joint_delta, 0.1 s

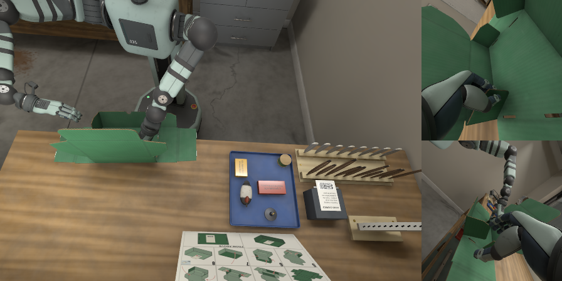R joints 121 42 28 82 -29 -61 -81, 513 -166 925, -4 42 -90, -5 90 43, 58, tips 12 4 105, 18 75 106, 3 74 105, -11 75 102. L joints 133 20 25 103 11 -4 -58, 560 131 860, 11 16 -98, -69 72 4, 0, tips 14 -34 102, 17 -44 105, 3 -42 103, -10 -40 101. Torso joints 630. Base. Camera 839 397 1687, -42 -1 -91, -20 98 7

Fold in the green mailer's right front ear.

R497499502497499500500501t500501500i500500500m500500500r500501500 L498498500499500500500500t504467479i498524486m501508496r500502499 B500500500
